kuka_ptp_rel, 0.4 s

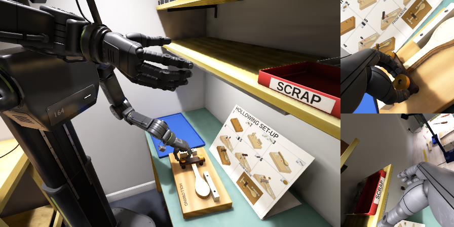R joints 143 40 -120 134 -134 69 22, 515 -82 645, 74 65 -16, 59 -75 -30, 81, tips 13 -10 103, 18 89 104, 3 90 105, -11 90 102, -24 88 86. L joints -9 18 -21 110 -17 -72 57, 415 207 105, 2 -1 -100, -89 -46 -1, 31, tips 13 -17 104, 20 -61 105, 6 -61 105, -8 -34 54, -18 -32 47. Torso joints 921. Base. Camera 619 -371 703, -34 80 -49, 93 35 -8

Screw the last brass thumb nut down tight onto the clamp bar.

R: PTP_REL {A1 0.06, A2 0.26, A3 -0.07, A4 0.12, A5 -0.06, A6 -0.07, A7 -0.08}
L: PTP_REL {A1 0.00, A2 -0.11, A3 -0.06, A4 0.04, A5 -0.16, A6 -0.10, A7 -0.01}
L: GRIP(31.4)
L: SET_index({index_x -0.1, index_y -1.7, index_z 0.0})
L: SET_ring({ring_x 0.0, ring_y -0.1, ring_z 1.1})
L: SET_little({little_x -0.1, little_y -0.2, little_z 0.9})
